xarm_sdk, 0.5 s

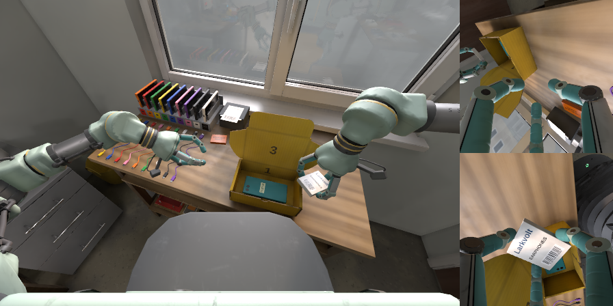R 359 -256 111, -2 6 -100, -39 92 7, 67, tips 0 -42 146, 35 20 146, -36 21 146. L 455 102 103, 5 -78 -62, -4 62 -79, 42, tips 0 29 146, 25 -15 147, -25 -14 147. Base. Head 0 49. Camera 103 0 536, 65 0 -76, 0 -100 0
right.set_servo_cartesian([359.2, -255.6, 110.5, 176.1, 0.2, -156.8])
right.set_gripper_position(401)
right.move_thumb(0.0, -42.0, 146.0)
right.move_index(35.5, 20.4, 145.7)
right.move_middle(-35.8, 21.0, 146.0)
left.set_servo_cartesian([455.1, 101.6, 102.8, -128.2, 0.0, -176.2])
left.set_gripper_position(251)
left.move_thumb(0.0, 29.0, 146.5)
left.move_index(25.3, -14.5, 146.5)
left.move_middle(-24.9, -14.4, 146.7)
base.move(0.0, 0.0, 0.0)
head.move(0.0, 48.9)

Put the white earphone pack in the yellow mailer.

right.set_servo_cartesian([398.4, -128.1, 83.4, 179.8, -0.2, -165.3])
right.set_gripper_position(311)
right.move_thumb(0.0, -35.8, 144.9)
right.move_index(26.3, 15.6, 143.8)
right.move_middle(-26.8, 15.8, 144.1)
left.set_servo_cartesian([454.9, 102.6, 102.9, -128.1, 0.0, -176.2])
left.move_thumb(0.0, 29.1, 146.5)
left.move_index(25.4, -14.7, 146.6)
left.move_middle(-25.2, -13.7, 146.7)
base.move(-0.2, 0.2, 0.0)
